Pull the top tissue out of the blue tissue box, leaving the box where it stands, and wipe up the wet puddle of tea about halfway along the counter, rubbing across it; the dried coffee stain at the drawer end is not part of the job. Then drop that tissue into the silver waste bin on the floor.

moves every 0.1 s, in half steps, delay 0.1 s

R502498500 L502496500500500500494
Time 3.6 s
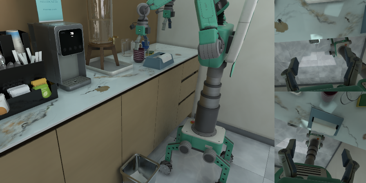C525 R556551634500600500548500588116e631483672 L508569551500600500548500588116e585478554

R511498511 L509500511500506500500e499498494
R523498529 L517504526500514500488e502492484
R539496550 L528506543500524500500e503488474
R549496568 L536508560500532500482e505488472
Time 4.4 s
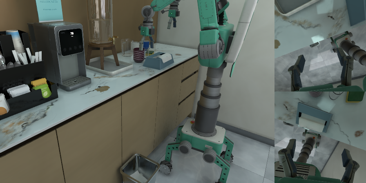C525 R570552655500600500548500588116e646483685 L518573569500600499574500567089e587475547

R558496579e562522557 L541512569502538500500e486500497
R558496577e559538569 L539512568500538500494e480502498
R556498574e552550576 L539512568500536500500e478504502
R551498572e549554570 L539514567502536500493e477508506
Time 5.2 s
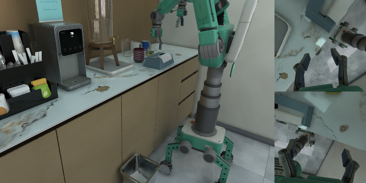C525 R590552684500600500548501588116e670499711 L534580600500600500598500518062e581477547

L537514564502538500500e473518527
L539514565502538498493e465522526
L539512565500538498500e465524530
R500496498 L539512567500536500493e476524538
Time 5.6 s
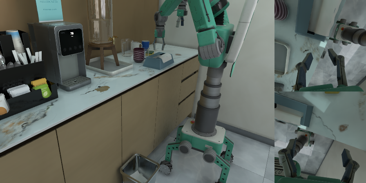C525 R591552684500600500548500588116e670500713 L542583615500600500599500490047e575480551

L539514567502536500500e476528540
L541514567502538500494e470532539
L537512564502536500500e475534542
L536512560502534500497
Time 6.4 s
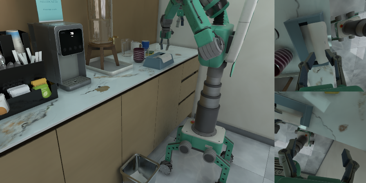C525 R591552685500600500548500588116e670500713 L556589640500600499584500445031e568491567

L500498496502500500500
hold
hold
hold
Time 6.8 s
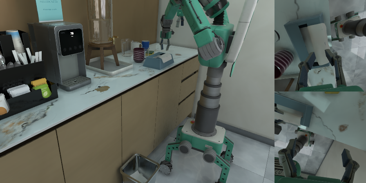C525 R591551684500600500548500588116e670500712 L556589641500600500583500445031e567492567

L500496498
R500494496 L500494496
R503494494
hold
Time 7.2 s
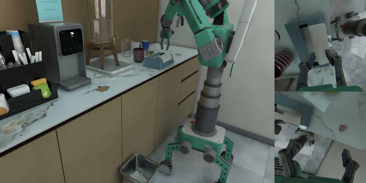C525 R590551684500600500548500588116e670500712 L556589641500600500583500445031e567492567

hold
hold
L500514496
L500532496
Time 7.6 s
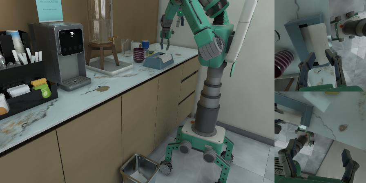C525 R591551684500600500548500588116e670500712 L556589641500600500583500445031e567492567

L500540498
L500540498e480524518
L500538498e470528513
L500532498500500500469e478524514
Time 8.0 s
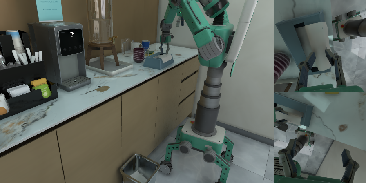C525 R591551684500600500548500588116e670500712 L556598641500600500583500445031e565495570

L500518498
L502506498
hold
hold
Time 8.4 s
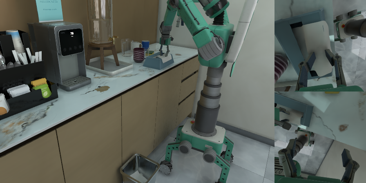C525 R591551684500600500548500588116e670500712 L556601641500600500583500445029e562498571

hold
hold
hold
hold
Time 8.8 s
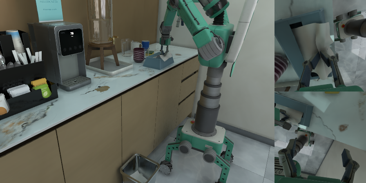C525 R591551684500600500548500588116e670500712 L556601641500600500583500445003e562498571

hold
L500496496
L503478494
L505454492
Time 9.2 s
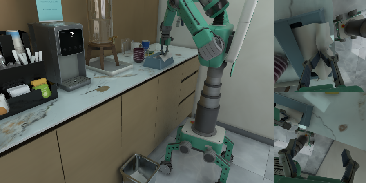C525 R591551684500600500548500588116e670500712 L556601641500600500583500445003e562498571

L507438493
L505432490
L499424490
L493418487
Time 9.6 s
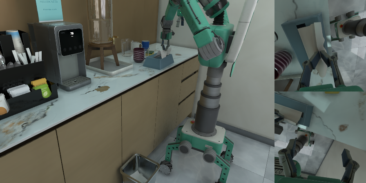C525 R591551684500600500548500588116e670500712 L557589639500600500583500445003e564493566

L490414485
L490416483
L492430485
L493450489
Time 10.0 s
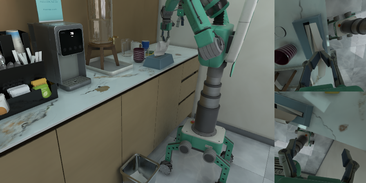C525 R591551684500600500548500588116e670500712 L555571637500600500583500445003e565487558

L497472494
L500490496
hold
hold
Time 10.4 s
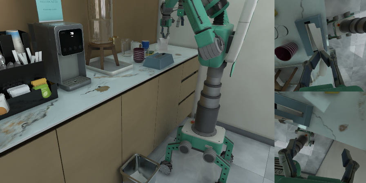C525 R591551684500600500548500588116e670500712 L554567636500600500583500445003e566485556

hold
hold
hold
hold
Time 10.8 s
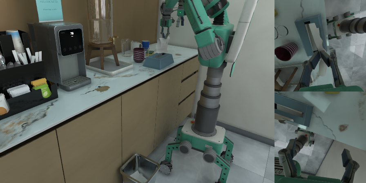C525 R591551684500600500548500588116e670500712 L554567636500600500583500445003e566485556

hold
hold
hold
L484502478502492500500
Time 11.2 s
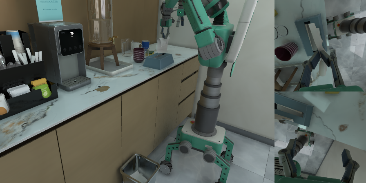C525 R591551684500600500548500588116e670500712 L554567636500600500583500445003e566485556

L464508456502482500500
L447512434500472500500
L436514423500466500500
L430516416500464500500
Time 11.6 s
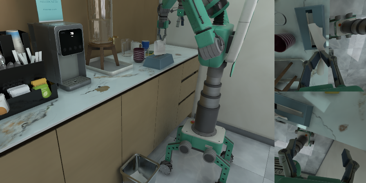C525 R591551684500600500548500588116e670500712 L546569626500600500591500458003e564484550

L430518416500462500500
L430518418498462500500
L430518418498462502500
L430518418500462502500
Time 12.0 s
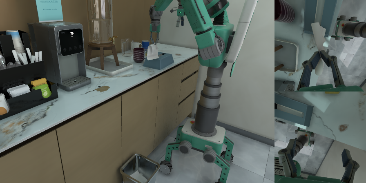C525 R591551684500600500548500588116e670500712 L531574609501600500599499484003e560482539

L430518416500462502500
L430518416500464500500
L430518418498464500500
L430518416498462500500e475510469
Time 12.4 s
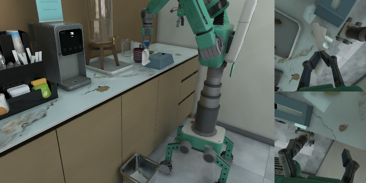C525 R591551684500600500548500588116e670500713 L516578592500600501599499512003e557482530

L430518418500462502500e475512469
L430518416500464502500
L430518416500464502500
R500496498 L430518418498462500500
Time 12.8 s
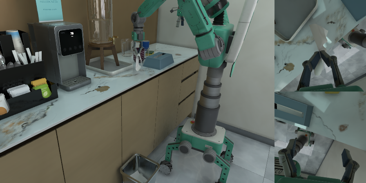C525 R591551684500600500548500588116e670500713 L503582576500600501594499535003e552484522

L428518418498462500500
L428518418500462502500
L430518418500464502500
L434522421500466502500
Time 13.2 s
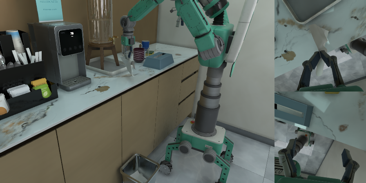C525 R590551684500600500548500588116e670500713 L485587557500600501578499563003e547487517

L436528423498468502500
L443540430498474500500
L450548438500482500500
L459556447500488502500
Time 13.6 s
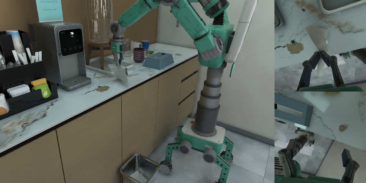C525 R590551684500600500548500588116e670500713 L472595541501600500563499578003e539493513

L467560454
L472564461500498502500
L474566463
L474564463
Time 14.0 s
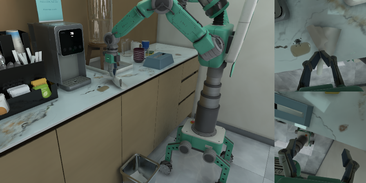C525 R590551684500600500548500588116e670500713 L465609531500600500560500580003e531502510

L474558463
L472538461
L472516459e480536476
L472502459
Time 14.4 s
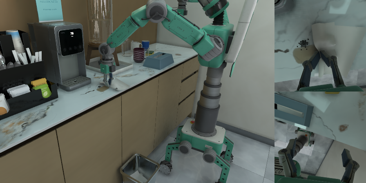C525 R590551684500600500548500588116e670500713 L459619524500600500560500580003e524512507

L472498461
L472496461
L472496461
L472496461
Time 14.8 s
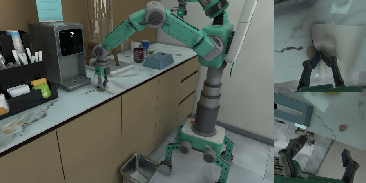C525 R590551684500600500548500588116e671500713 L452620514500600500560500580003e522517501

L472496461
L472496461
L472496461
L472496461
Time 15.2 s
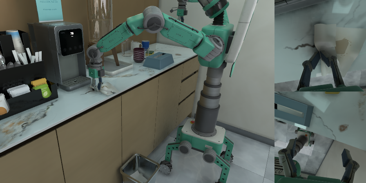C525 R590551684500600500548500588116e670500713 L446620507500600500560500580003e520523498

L473496469
L486496499
L505496533
L525496553
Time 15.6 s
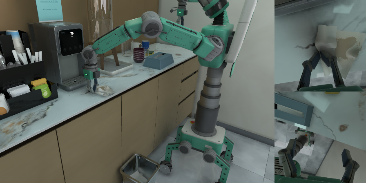C525 R590551683500600500548499588116e671500713 L441620502500600500560500580003e518528497

L540494557
L544496557
L544496555
L544496555
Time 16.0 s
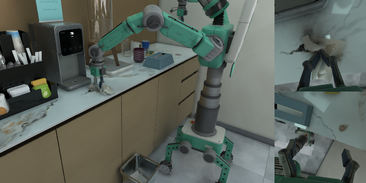C525 R590551684500600500548500588116e671500713 L448620514500600500560500580003e520521502

L544496555
L549496549
L548494539
L534494504
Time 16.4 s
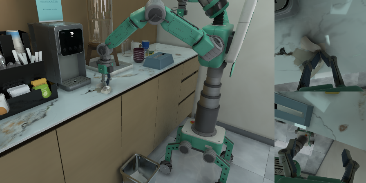C525 R590551684501600500548500588116e670500713 L458620525500600500560500580003e523514507

L516494467
L490496447
L468496444
L460498445
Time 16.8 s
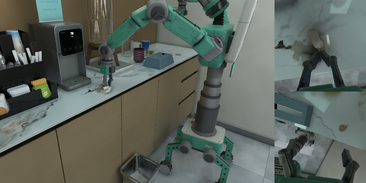C525 R591551684500600500548500588116e670500713 L460619520500600500560500580003e525512504

L458498445
L460498445
L459496451
L453496473
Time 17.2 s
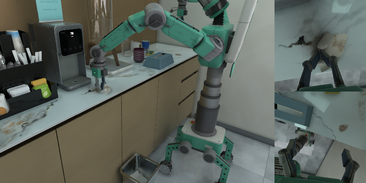C525 R590551684500600500548500588116e670500713 L449620507500600500560499580003e522519499

L452496497
L477496528
L511494549
L534492558e508474519
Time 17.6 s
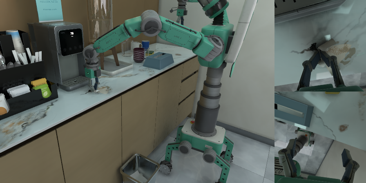C525 R590551684501600500548499588116e671500713 L442620507501600500560499580003e518527501

L544494555
L549496553
L549496551
L547496551
